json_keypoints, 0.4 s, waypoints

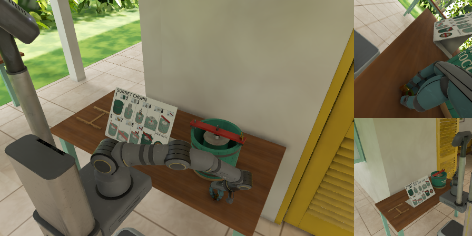R 334 -334 733, 0 0 -100, 18 98 0, 12, tips 13 25 105, 18 50 105, 4 50 106. Base. Camera -374 -559 1700, 69 42 -59, 53 -85 1
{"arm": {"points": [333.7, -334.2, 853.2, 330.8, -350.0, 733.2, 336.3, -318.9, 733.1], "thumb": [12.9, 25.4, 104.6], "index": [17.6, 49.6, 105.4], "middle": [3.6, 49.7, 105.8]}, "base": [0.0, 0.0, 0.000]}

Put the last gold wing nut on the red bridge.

{"arm": {"points": [333.4, -334.6, 863.9, 331.4, -344.6, 744.0, 335.1, -325.0, 743.9], "thumb": [13.7, 36.9, 102.0], "index": [17.1, 44.4, 103.9], "middle": [3.7, 45.0, 104.1]}, "base": [0.1, 0.0, 0.000]}
